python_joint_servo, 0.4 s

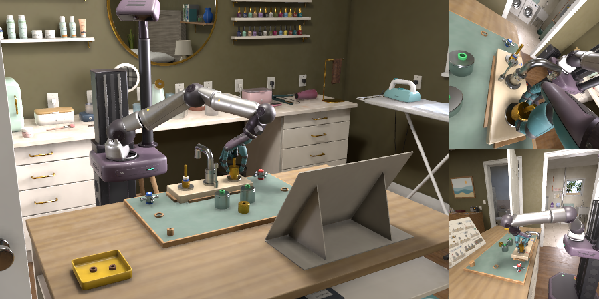R joints -62 63 -57 49 24 114 138, 488 307 92, 1 0 -100, -49 -87 0, 35, tips 13 21 124, 23 71 126, 5 71 125, -10 43 56, -22 42 51. Torso joints 573. Base. Camera 2002 -533 674, -85 45 -28, 47 89 1
arm.servo_j([-1.086, 1.098, -0.987, 0.861, 0.423, 1.987, 2.407])
arm.gripper.move(0.035)
arm.move_thumb(0.013, 0.021, 0.124)
arm.move_index(0.023, 0.071, 0.126)
arm.move_middle(0.005, 0.071, 0.125)
arm.move_ring(-0.010, 0.043, 0.056)
arm.move_little(-0.022, 0.042, 0.051)
torso.move(0.573)
base.move(0.000, 0.000, 0.000)

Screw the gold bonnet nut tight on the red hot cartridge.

arm.servo_j([-1.320, 0.958, -0.995, 1.188, 0.147, 1.519, 1.847])
arm.gripper.move(0.047)
arm.move_thumb(0.014, 0.015, 0.124)
arm.move_index(0.024, 0.078, 0.126)
arm.move_middle(0.006, 0.077, 0.125)
arm.move_ring(-0.010, 0.040, 0.062)
arm.move_little(-0.022, 0.040, 0.056)
torso.move(0.574)
